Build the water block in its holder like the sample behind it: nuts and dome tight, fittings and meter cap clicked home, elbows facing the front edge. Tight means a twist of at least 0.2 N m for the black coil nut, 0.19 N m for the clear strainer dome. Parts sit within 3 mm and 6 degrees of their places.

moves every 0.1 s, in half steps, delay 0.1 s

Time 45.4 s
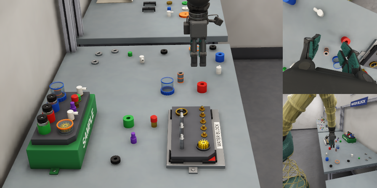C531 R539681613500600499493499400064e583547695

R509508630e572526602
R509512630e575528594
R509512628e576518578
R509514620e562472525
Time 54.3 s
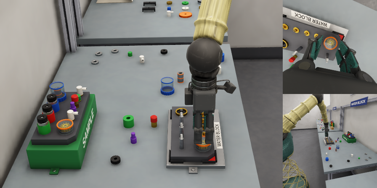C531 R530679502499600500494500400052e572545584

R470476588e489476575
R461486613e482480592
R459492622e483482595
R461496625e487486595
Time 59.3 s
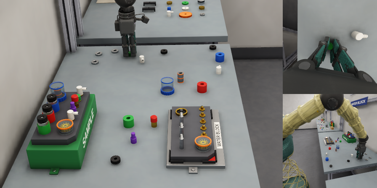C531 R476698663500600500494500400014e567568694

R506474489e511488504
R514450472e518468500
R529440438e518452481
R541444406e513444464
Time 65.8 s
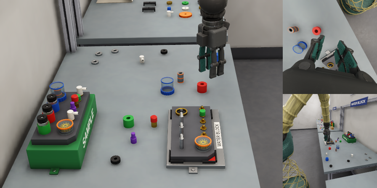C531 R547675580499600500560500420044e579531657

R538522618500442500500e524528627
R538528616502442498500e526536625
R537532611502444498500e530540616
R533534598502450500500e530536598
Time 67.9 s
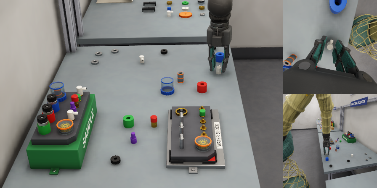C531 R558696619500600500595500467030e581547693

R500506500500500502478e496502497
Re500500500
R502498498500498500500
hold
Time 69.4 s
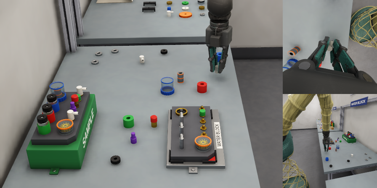C531 R554688600500600502585501447015e576541675

R471478380498542500500e468484394
R471480380498542500500e473486391
R469484380498542500500e477490389
R469484380498542502500e481494390
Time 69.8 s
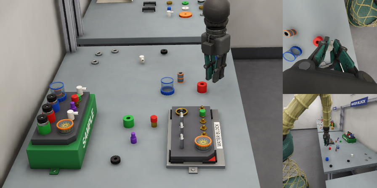C531 R548684577500600501567501425015e570537650

R469486380498544502500e487498391
R469488380500544500500e489502392
R469490380500544500500e493508393
R469492380498542502500e497510393
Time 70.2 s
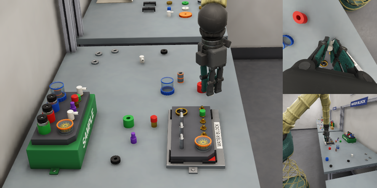C531 R542681550501600501539501408015e568538626

R469494380498542502500e499514394
R468496382500542502500e500518396
R472502395500538502500
R477506412498532502500
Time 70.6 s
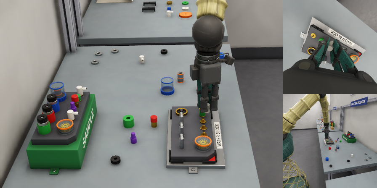C531 R536680524500600501509501400015e568542603

R483510440498522502500
R489514465500514502500
R493514484
R499510496498502500500
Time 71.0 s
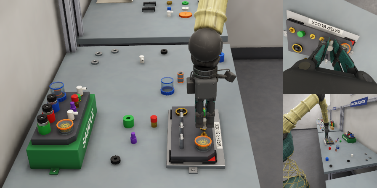C531 R533683512500600501494501400015e568545593

R500504502
R500502502
hold
hold
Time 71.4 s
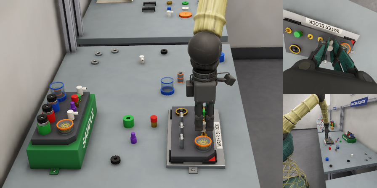C531 R533684512500600500493500400015e567546594

hold
hold
R500504502500496500500
R502508502500492500500
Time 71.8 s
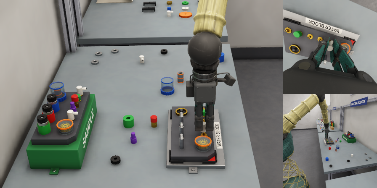C531 R533684512500600500494500400015e567546594

R502514500
R502520500
R502524500502498500500e491514494
R500524500
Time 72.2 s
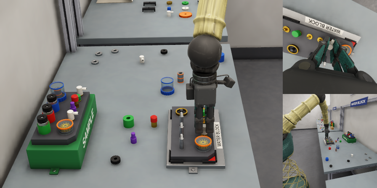C531 R533688513500600500497500400013e566548593

R500524500500500500500
R500528500
hold
hold
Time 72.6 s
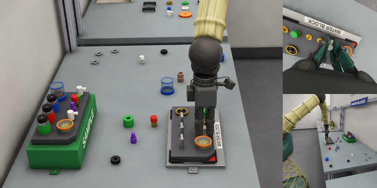C531 R533688512500600500498500400013e566548593

R500530502
R500534502
R500536502
R500540502
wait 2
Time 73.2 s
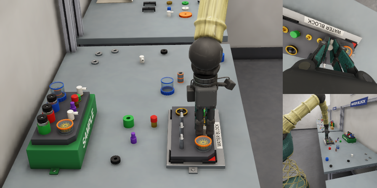C531 R533688513500600500498500400013e566548593

R500524500
R500512500502500498510
R500508500500500498509
R500508500500500500500
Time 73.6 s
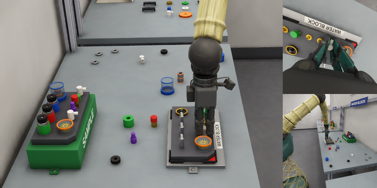C531 R533689513500600500498500400024e566548593

hold
R500494500
R500478500
R500458500
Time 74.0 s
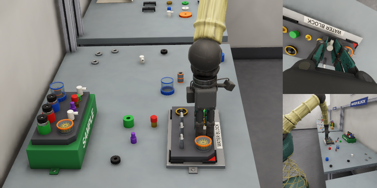C531 R533687513500600500498500400022e566547593

R499442506500502500500e511472529
R494440519500506500500e511470539
R483450554500516500500e512466553
R472464590500526500500e513466570
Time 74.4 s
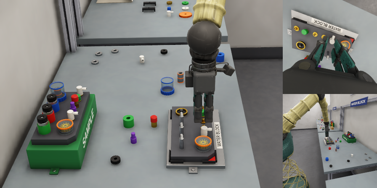C531 R531675518500600500491500400022e569540602

R463476615500532500500e511468578
R461486625500536498500e509474579
R459494624502536498500e507478577
R459498624502536500522e508484573
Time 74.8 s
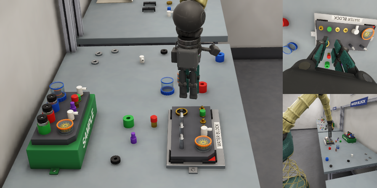C531 R522672544500600500466500406022e571534619

R459500626502536500500e511486569
R461502627502536500500e509490567
R461506627502538500500e509492565
R459508626502538500500e508496561
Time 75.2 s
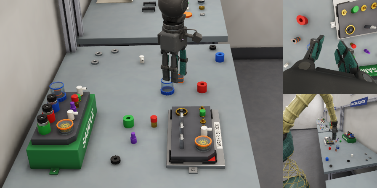C531 R513672572500600500442500419044e573532635

R459508624502536500500e507500558
R459510624502536500500e505504558
R459512624502536500500
R459514624502536500500
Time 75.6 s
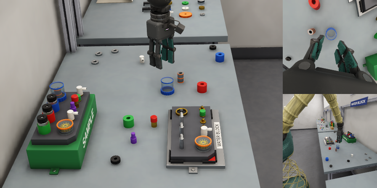C531 R504674600500600500421500438044e574533649

R459516624502536500500e500514553
R459518624502536500500e497518555
R459522626502536500500e494522550
R462526621502536500500e493524544
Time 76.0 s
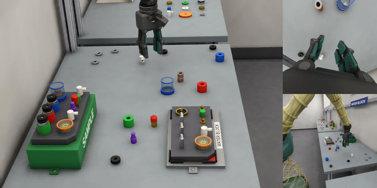C531 R495678628501600500408500462044e574537662

R466528608502532500500e491528537
R470530590502526502500e488528528
R480530559502516502500e487522516
R490526531502508500500e487516506
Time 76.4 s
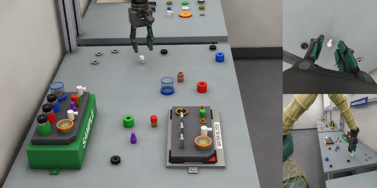C531 R489685647500600500402500480044e571543669

R496518511502504500500
R500512500
hold
R502502498
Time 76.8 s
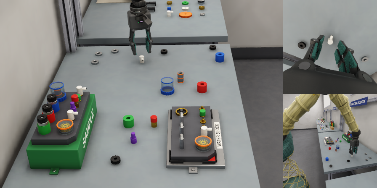C531 R488688649500600500402500482044e570545669

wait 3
R500498498
hold
R501498496
hold
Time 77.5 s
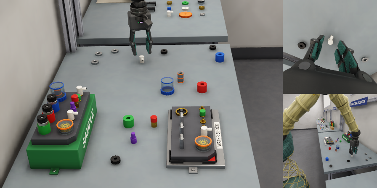C531 R488688649500600500402500482044e570545669

R500498498
hold
hold
R500506498500500500485
R501516496
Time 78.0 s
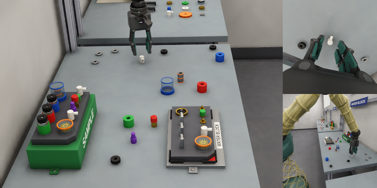C531 R488689649500600500402500482044e569545668

R501526496
R500532498
R502530500
R502522500
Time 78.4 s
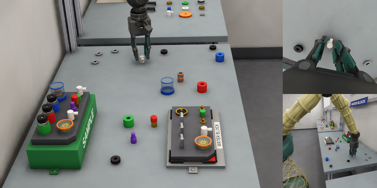C531 R488695648500600501402500482029e566548667

R502514498
R500506498500500500478
R500500498500498500500
hold
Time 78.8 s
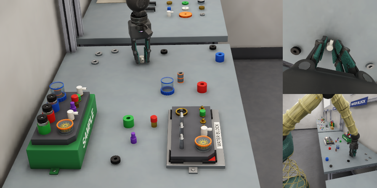C531 R488697648500600500402500482014e565550667

hold
hold
hold
R507478487500494500500e511488506
R514458468500488500500
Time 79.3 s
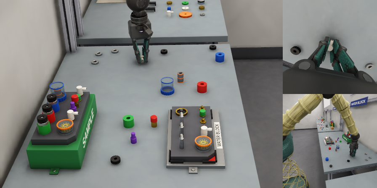C531 R488696647500600500402500480013e566549668

R529450436500478500500
R543452407500466500500e524460472
R550462392500460500500e521464467
R551470388498458500500e515470464
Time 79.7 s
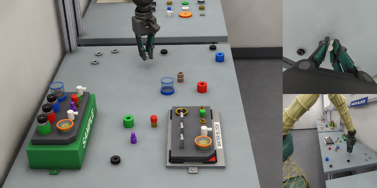C531 R495687632500600501408500462013e571540661

R553478388498458500500e510474461
R553480386500458500500e506480460
R554482384500458498500
R554486384498458498500
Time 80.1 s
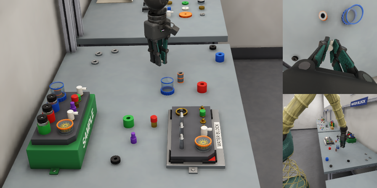C531 R507682608499600501424500434013e573535651

R554488384498458500500e499492455
R553490386498458500500
R553492386498458500500
R552494384498458500500e492502445
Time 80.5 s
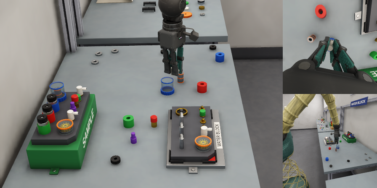C531 R519680583500600501449501414013e573532639

R552498384498458498500e488508447
R553502388498458498500e489510443
R547506399498462500500e489512445
R540508414498468500500e489514451
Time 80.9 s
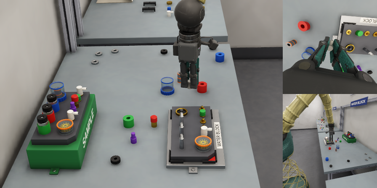C531 R530680558500600501479501402013e571534625

R528512440498478500500e489514465
R517516467498488500500
R505512485498494500500
R501510496
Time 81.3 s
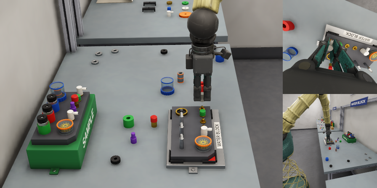C531 R535683547500600500493500400013e569536619

R500506500
hold
R500500500
hold
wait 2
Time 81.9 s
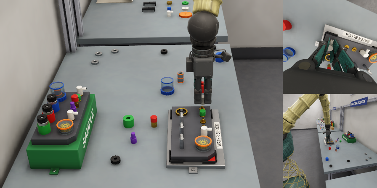C531 R536684546500600500494500400013e569537619

hold
R502500500
hold
R500500502
hold
R500500500
hold
R500504500
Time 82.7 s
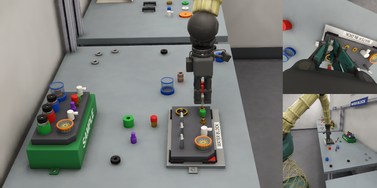C531 R535684547500600500494500400013e569537619

R498508502500498500500
R498514502
R500518500
R500520500
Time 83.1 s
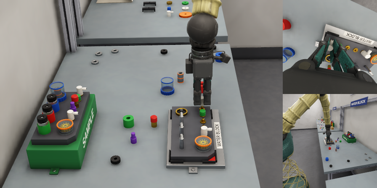C531 R535686547500600500495500400013e568538618

R500520500
R500524500
R500522500
R500528500
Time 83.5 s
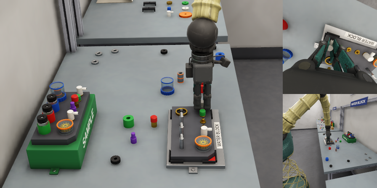C531 R535689547500600500495500400013e567539616

R500532500
hold
hold
R500534502
R502536502e485520491
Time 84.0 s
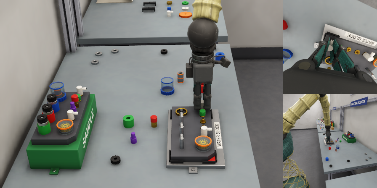C531 R535689547500600500495500400013e567539616

hold
R500538502
hold
hold
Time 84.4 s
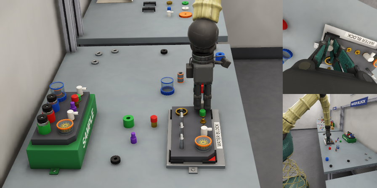C531 R535689547499600500495500400013e567540616

R500522502
R500510502500500498510
R500506502502500498508
hold
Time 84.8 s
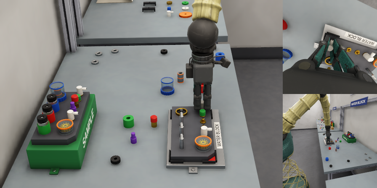C531 R535690547500600500495500400023e567539616

R500500498500500500500
R502496498
R502482500
R500466500
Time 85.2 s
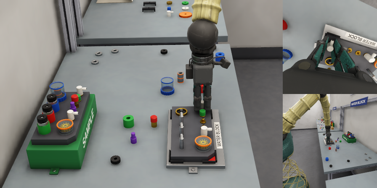C531 R535688547500600501495501400021e568539617

R498450498e515480529
R493442496
R467452483
R437470467
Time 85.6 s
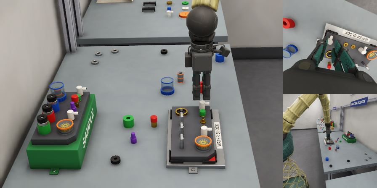C531 R532677545500600500495500400021e570535621

R411488454e466540485
R398500447500500500523e456556475
R394510446e454562462
R394516446500502502500e456566455
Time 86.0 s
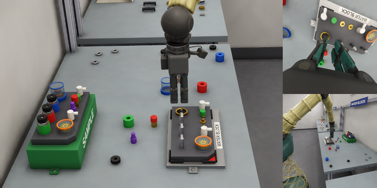C531 R511676535501600500495501400038e561546616

R395520444e459572451
R396526447e462576447
R407530453e467574451
R424532460e472568454
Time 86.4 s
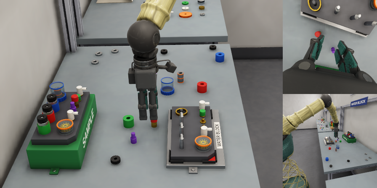C531 R489681524501600501494501400044e553563605

R450530474e482552468
R473526484
R489520494
R496512497
